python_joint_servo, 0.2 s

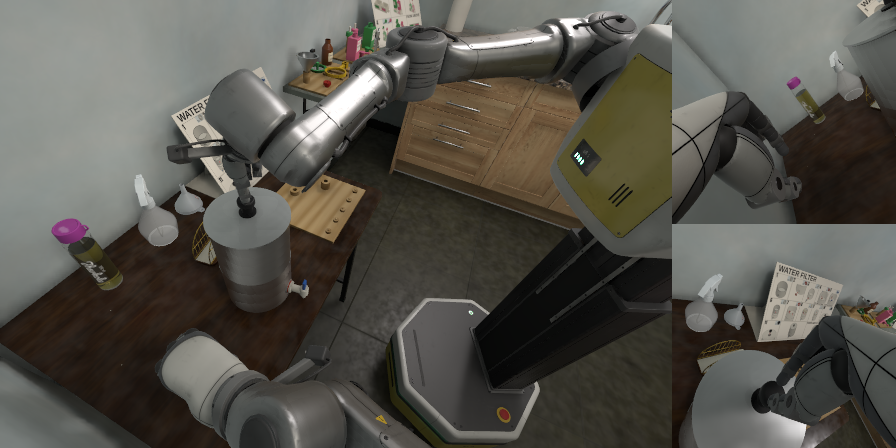R joints 89 8 -73 53 58 -111 127, 759 11 326, 0 0 -100, 34 -94 0, 4, tips 16 36 134, 17 65 136, 7 47 80, -11 44 72. L joints 57 64 -77 90 37 -12 48, 781 282 223, 32 -19 -93, -80 46 -38, 16, tips 15 -28 134, 16 -74 135, 7 -46 80, -11 -44 71. Torso joints 784. Base. Camera 624 433 710, -6 -68 -73, -100 0 9
right.servo_j([1.551, 0.141, -1.280, 0.929, 1.012, -1.940, 2.214])
right.gripper.move(0.004)
right.move_thumb(0.016, 0.036, 0.134)
right.move_index(0.017, 0.065, 0.136)
right.move_middle(0.007, 0.047, 0.080)
right.move_ring(-0.011, 0.044, 0.072)
left.servo_j([1.002, 1.110, -1.349, 1.572, 0.646, -0.204, 0.843])
left.gripper.move(0.016)
left.move_thumb(0.015, -0.028, 0.134)
left.move_index(0.016, -0.074, 0.135)
left.move_middle(0.007, -0.046, 0.080)
left.move_ring(-0.011, -0.044, 0.071)
torso.move(0.784)
base.move(0.000, 0.000, 0.000)

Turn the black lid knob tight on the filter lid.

right.servo_j([1.538, 0.327, -1.365, 1.272, 0.991, -1.754, 2.006])
right.move_index(0.017, 0.066, 0.136)
right.move_middle(0.007, 0.047, 0.081)
left.servo_j([1.004, 1.111, -1.349, 1.575, 0.645, -0.208, 0.845])
left.move_thumb(0.015, -0.027, 0.135)
left.move_middle(0.007, -0.047, 0.080)
left.move_ring(-0.011, -0.043, 0.071)
torso.move(0.783)
